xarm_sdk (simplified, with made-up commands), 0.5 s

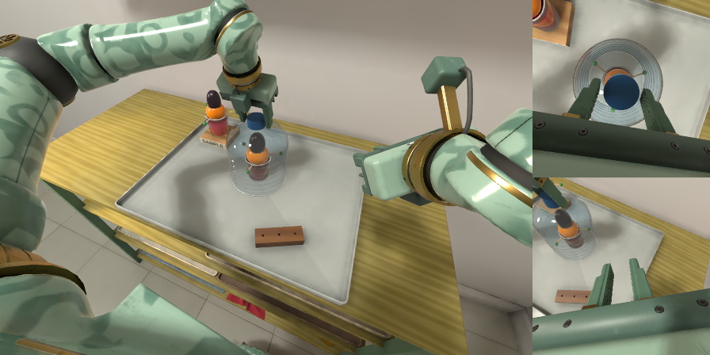R 444 -2 262, 69 38 -62, 62 -75 24, 24. L 538 256 202, 34 3 -94, 6 -100 -1, 57. Base. Head 26 48. Camera 145 35 491, 60 30 -74, 44 -90 0
right.set_servo_cartesian([443.5, -1.6, 262.3, 159.1, -48.5, 55.6])
right.set_gripper_position(185)
left.set_servo_cartesian([538.3, 255.7, 202.4, -179.5, -19.8, 3.0])
left.set_gripper_position(441)
base.move(0.0, 0.0, 0.0)
head.move(26.2, 47.8)

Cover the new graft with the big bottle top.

right.set_servo_cartesian([443.6, -1.9, 262.4, 159.1, -48.5, 55.6])
left.set_servo_cartesian([537.1, 255.2, 210.5, -179.4, -19.6, 3.0])
